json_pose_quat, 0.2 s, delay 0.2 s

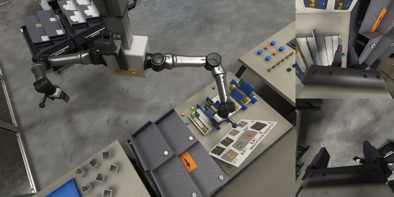R 420 -361 451, 0 0 -100, 0 -100 0, 94. L 358 696 208, 41 -16 -90, 55 -75 38, 17. Base. Camera 779 378 1385, -42 -15 -89, -18 98 -8
{"right": {"position": [0.420, -0.361, 0.451], "rotation": [0.000, -1.000, 0.000, 0.000], "gripper": 0.094}, "left": {"position": [0.358, 0.696, 0.208], "rotation": [0.146, 0.918, 0.325, 0.174], "gripper": 0.017}, "base": [0.000, 0.000, 0.000]}

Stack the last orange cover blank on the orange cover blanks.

{"left": {"position": [0.262, 0.739, 0.212], "rotation": [0.107, 0.921, 0.338, 0.162]}}
